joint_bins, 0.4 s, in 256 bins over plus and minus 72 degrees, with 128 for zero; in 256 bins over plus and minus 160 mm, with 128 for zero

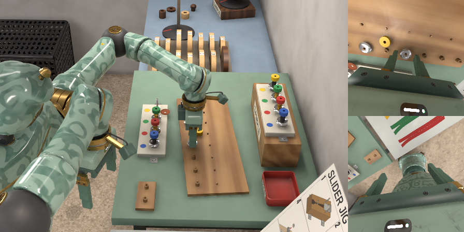R joints 147 8 -86 107 163 -106 133, 348 32 231, 0 0 -100, 0 -100 0, 110. L joints 18 97 -2 114 128 -103 74, 433 461 43, 0 0 -100, 31 -95 0, 43. Torso joints 158. Base. Camera 746 -656 1014, -25 75 -61, 95 32 1

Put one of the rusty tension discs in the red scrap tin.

128 128 128 128 128 128 128 255 173 150 80 131 139 140 107 99 128 128 128 128
